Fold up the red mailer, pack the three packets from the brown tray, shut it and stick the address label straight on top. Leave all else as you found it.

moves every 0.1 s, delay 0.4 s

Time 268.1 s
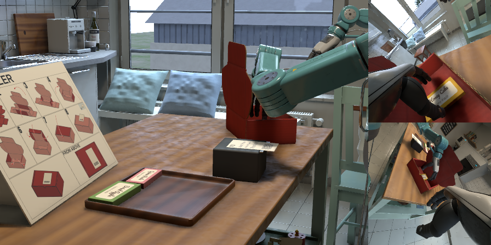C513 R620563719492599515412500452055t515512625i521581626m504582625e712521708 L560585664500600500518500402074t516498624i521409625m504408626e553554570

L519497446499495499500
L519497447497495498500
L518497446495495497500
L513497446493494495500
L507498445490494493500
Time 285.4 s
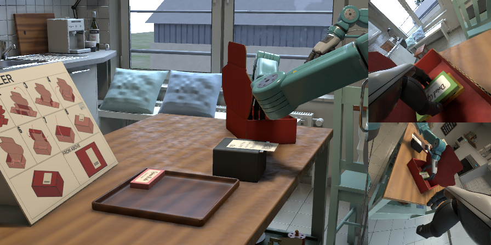C513 R620563719492599515412500452055t515512625i521581626m504582625e712521708 L558597664500600500518500402052t515489624i521422625m504421625e555559568

L500503500t501490499i500507499m500503499
Lt500499500i500500501m500500501
Lt500501500i500499500m500499500
Lt500501500i500498500m500498500
Lt500501500i500498499m500498499
Lt500502500i500497500m500497500
Lt500508500i500491500m500491500
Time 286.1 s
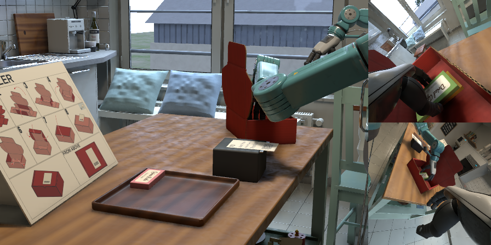C513 R620563719492599515412500452055t515512625i521581626m504582625e712521708 L558598664500600501518501402055t515490624i522421626m504421626e555560568

Lt500507500i500491500m500491500
Lt500503500
hold
hold
hold
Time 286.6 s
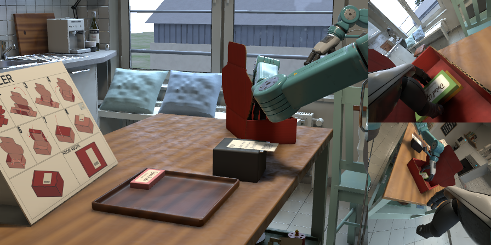C513 R620563719492599515412500452055t515512625i521581626m504582625e712521708 L558598664500600500518500402068t515496624i522413626m504414625e555560568

L500493500e497493501
L501482500
L502470500
L504459501
L508458493
L512465477499498500500
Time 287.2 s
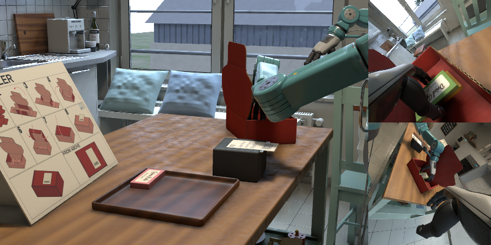C513 R620563719492599515412500452055t515512625i521581626m504582625e712521708 L558596664500600500518500402073t515497624i522410625m504410625e554558568

L515478461499495500500
L516488453500494500500
L518495449500495499500
L518496448499495499500
L517496448498494499500e494502466
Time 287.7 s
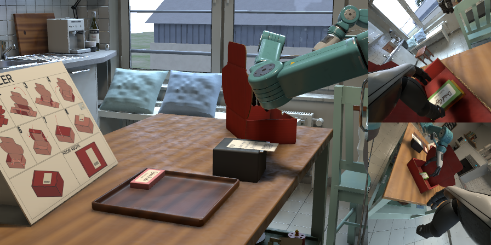C513 R620563719492599515412500452055t515512625i521581626m504582625e712521708 L562578658500600500520500402073t515497624i522409625m504410625e550552565

L517497448497494498500e495500468
L514498448494494496500
L508498447491493494500
L497498448490491493500
L484499451490489491500
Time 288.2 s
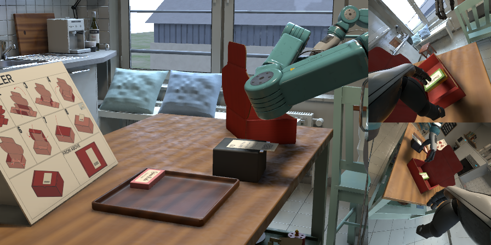C513 R620563719492599515412500452055t515512625i521581626m504582625e712521708 L571574631500600500530500405073t515497624i522409625m504410625e546555546

L471500456494489493500
L461500461499488497500
L457500464503488503500
L456501467506488507500
L456501468506488509500
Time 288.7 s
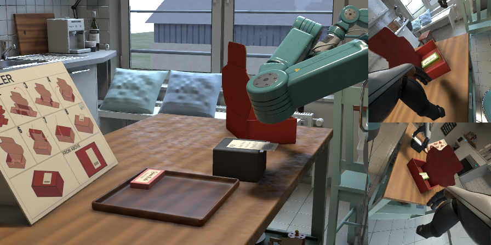C513 R620563719492599515412500452055t515512625i521581626m504582625e712521708 L570573604512598488543483411073t515497624i522409625m504410625e546552525

L456501468505488510500
L456501469503489509500
L456501469501489505500
L455501469500488501500
L454501469500488500500
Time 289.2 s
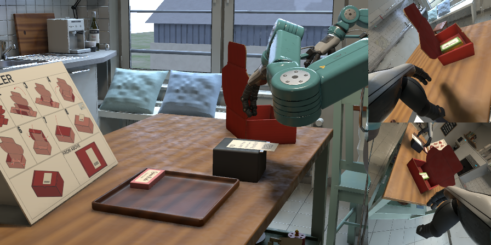C513 R620563719492599515412500452055t515512625i521581626m504582625e712521708 L546573587506600498562495422073t515497624i522409625m504410625e556546497

L455501470500488500500
L455501470500488501500
L455501469500489501500
L455501469500489500500e500495499
L455501470500488500500e497497502
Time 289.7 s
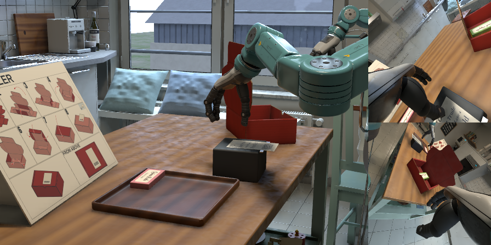C513 R620563719492599515412500452055t515512625i521581626m504582625e712521708 L522574571501600500578500437073t515497624i522409625m504410625e562539486

L455501470500488501500
L456505471499489501500
L457511472499489501500
L466523478500491501500
L480535487500495501500
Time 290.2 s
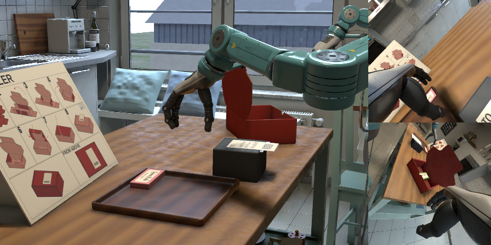C513 R620563719492599515412500452055t515512625i521581626m504582625e712521708 L498574555501600501589499455073t515497624i522409625m504410625e562538486

L492540494
L498537499500499501500
L500528500
L500518501500500500500
L500509500
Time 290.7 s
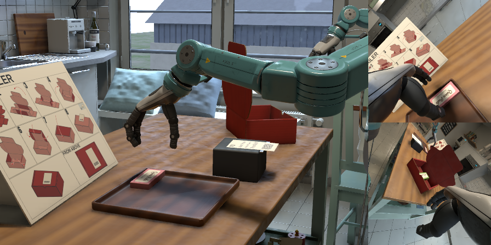C513 R620563719492599515412500452055t515512625i521581626m504582625e712521708 L481586544500600500595500468073t515497624i522409625m504410625e560543490

hold
hold
hold
L501502500
L501505500
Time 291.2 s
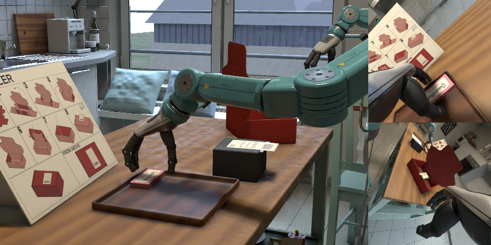C513 R620563719492599515412500452055t515512625i521581626m504582625e712521708 L480596544500600500595500468073t515497624i522409625m504410625e561546491

L501506500
L501505500
L501503500
L502502500
L502501499
L502502499
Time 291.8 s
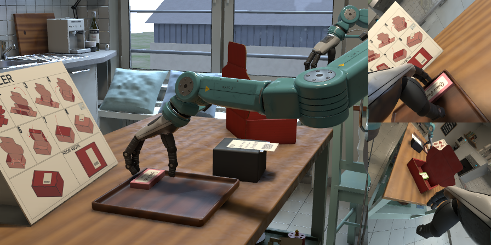C513 R620563719492599515412500452055t515512625i521581626m504582625e712521708 L481598544500600500595500468073t515497624i522409625m504410625e561547491

L503502499i499500500
L504502498
L505502498i499502500
L506501498
L506501498
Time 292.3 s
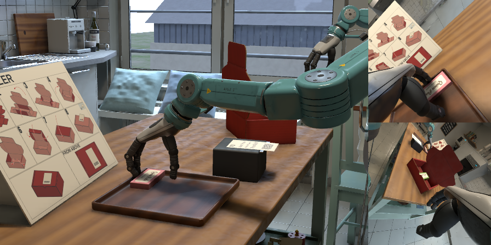C513 R620563719492599515412500452055t515512625i521581626m504582625e712521708 L482599544500600501595500468073t515497624i522409625m504410625e562547490

L505501498
L504501499i501501501m500501501
hold
hold
Li500502500
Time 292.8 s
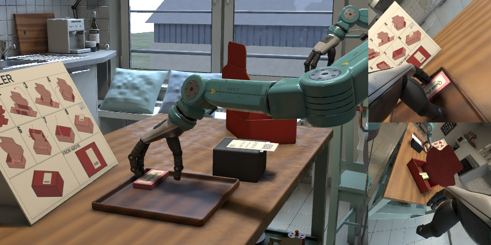C513 R620563719492599515412500452055t515512625i521581626m504582625e712521708 L484599543500600500595500468073t515497624i521409625m504409625e563545488

hold
hold
L505502499t500494500i500498500m501500500
L508501498m500500499
L504501499t500494500
L498502500t500495500
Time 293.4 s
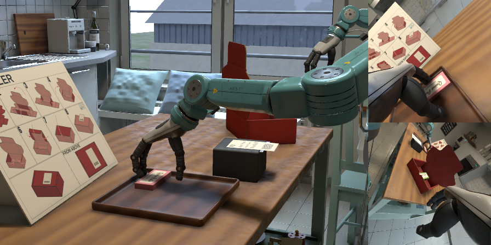C513 R620563719492599515412500452055t515512625i521581626m504582625e712521708 L485599542500600500595500468073t515497624i521410626m504409626e564545487

L495504502t500497500i500501500m500501500
L495503502t500492500i500506500m500504500
L496502501t500499500i500501499m500503500
L496501501i500505499m500505500
L497501501t500502500i500505500m500505501
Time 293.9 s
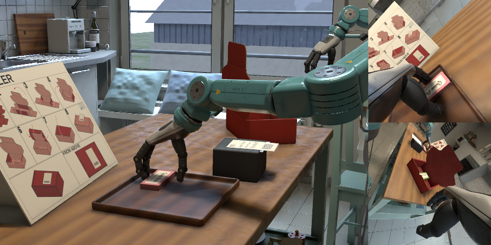C513 R620563719492599515412500452055t515512625i521581626m504582625e712521708 L486600542500600500595500468066t515490624i521408626m504409625e564545487

Li500507500m500505500
Lt500498500i500503500m500501500
L500500500t501490499i500506500m500502499
Lt500498500i500502500m500501500
Lt500503500m500502500
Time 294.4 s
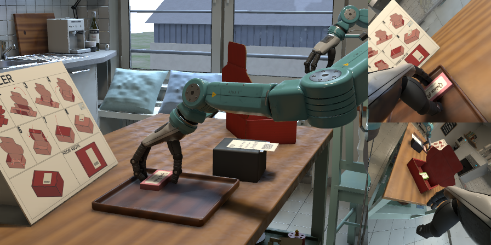C513 R620563719492599515412500452055t515512625i521581626m504582625e712521708 L484601543500600500595500468057t515488624i521415625m504416625e563546488

Lt500500501i500502500
Lt500496500i500505500m500505500
hold
Lt500496500i500505500m500504500
Lt500501500i500499500m500504500
